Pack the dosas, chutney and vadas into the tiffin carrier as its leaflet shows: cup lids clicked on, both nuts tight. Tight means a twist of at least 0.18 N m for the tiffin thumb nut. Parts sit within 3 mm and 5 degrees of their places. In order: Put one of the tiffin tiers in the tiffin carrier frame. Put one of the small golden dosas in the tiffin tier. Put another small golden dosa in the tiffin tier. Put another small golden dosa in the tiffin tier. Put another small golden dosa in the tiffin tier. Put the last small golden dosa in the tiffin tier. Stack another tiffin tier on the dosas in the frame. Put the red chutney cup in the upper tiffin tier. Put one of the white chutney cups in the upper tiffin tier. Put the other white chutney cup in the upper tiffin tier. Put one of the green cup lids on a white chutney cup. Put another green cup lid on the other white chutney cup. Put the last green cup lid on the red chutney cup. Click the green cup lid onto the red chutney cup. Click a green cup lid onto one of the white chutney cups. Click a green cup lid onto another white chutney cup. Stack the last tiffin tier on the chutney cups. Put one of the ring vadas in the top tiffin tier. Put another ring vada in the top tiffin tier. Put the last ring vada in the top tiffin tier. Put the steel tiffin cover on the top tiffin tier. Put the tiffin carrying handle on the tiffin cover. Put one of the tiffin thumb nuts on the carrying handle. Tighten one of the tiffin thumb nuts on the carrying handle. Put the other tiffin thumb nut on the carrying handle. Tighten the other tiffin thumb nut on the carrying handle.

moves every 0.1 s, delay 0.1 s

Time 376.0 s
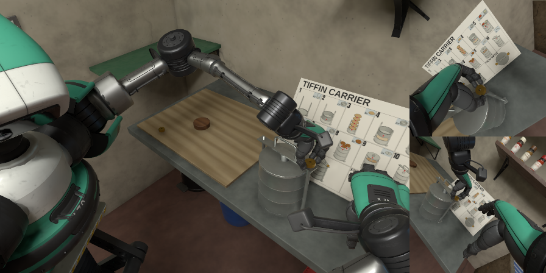C537 R556605331514592536534461586096t515488623i521606624m504606625r487607622l472604602e468600276 L553624383503600502425504434028t515474624i525432625m506432624r490460560l479460554e476566433

L500499498501442500500t500497501i499504500m500503501
L500499498500443500500t500496500m500505500e517513439
L499501498500460501500t500499500i500504500m500505500
L499500499500482500500t500496499i499500500m500501499l501500500
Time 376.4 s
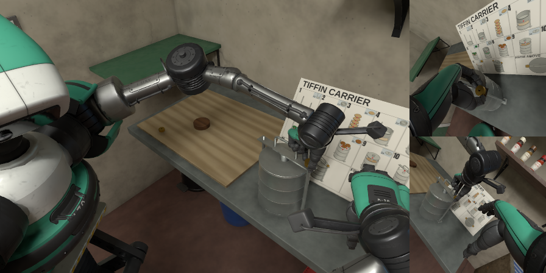C537 R556606331514592536534461586096t515488623i521606624m504606625r487607622l472604602e468600276 L553624382501600504494504400023t515473625i524435625m507435625r490460566l478461560e484568410

Lt501486496i499505498m499505497r500500499l501499498
Lt503474491i498511496m499510495r500500497l501500497
L499499500500502500500t503469488i498515495m499513495
L500499501500518501500t503469487i498516495m500512495r500500497l500500497
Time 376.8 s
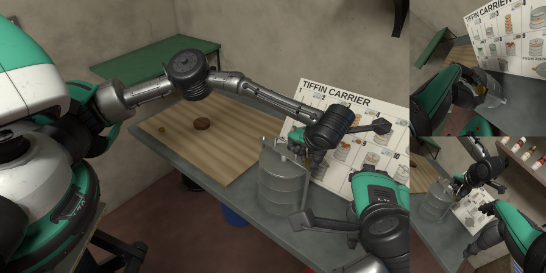C537 R556605331514592536534461586096t515488623i521606624m504606625r487607622l472604602e468600276 L553624382501600504502504400019t515470624i524435625m506438624r491460564l479461558e485570405

L500499502500540501500m500512495r500500497
L499499502500554500500t503475490i498513496m500510496l501500498e484482553
L499500502500558500500t503474490r500500497l501499498
L500500502500559501500t503477491i497511496m500509496l500499498
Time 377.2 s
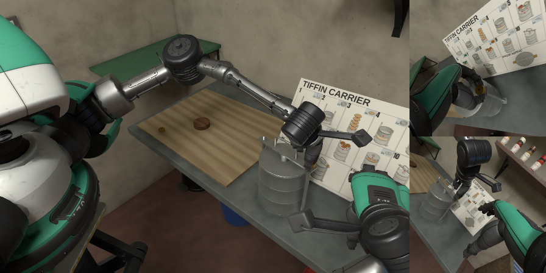C537 R556605331514592536533461586096t515488623i521606624m504606625r487607622l472604602e468600276 L553624382502600503448504415018t515469624i525436625m506438624r491460560l479461555e482565418

L500500502500559501500t501480493i497510497m500507497r499499497l500500498e475503555
L500500502499559500500t501482494m500506498l500500498
L500500501499559500500t500483494i498510497l500499498
L500500501499555500500m500505498r500499499e480514533
